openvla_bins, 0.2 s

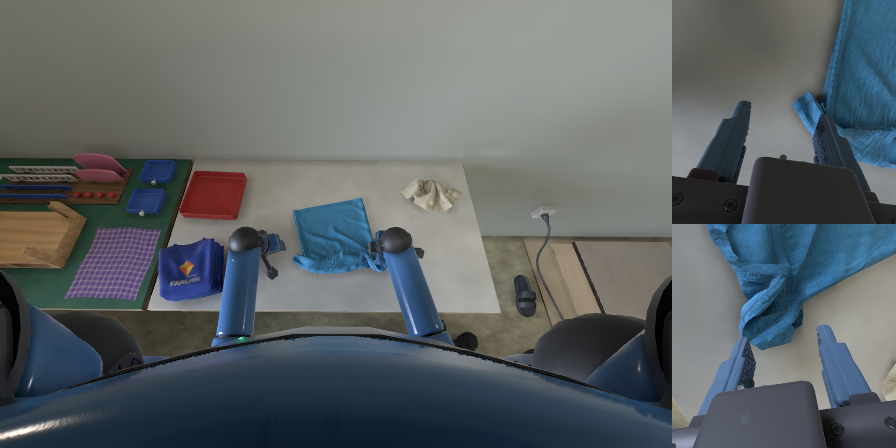R 140 88 892, -2 20 98, 2 -98 20, 56. L -203 83 896, 8 18 98, 95 -31 -2, 56. Base. Camera 964, 0 -47 -88

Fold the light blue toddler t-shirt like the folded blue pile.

121 126 128 122 130 127 161 134 126 127 127 127 154 159 128 128 128
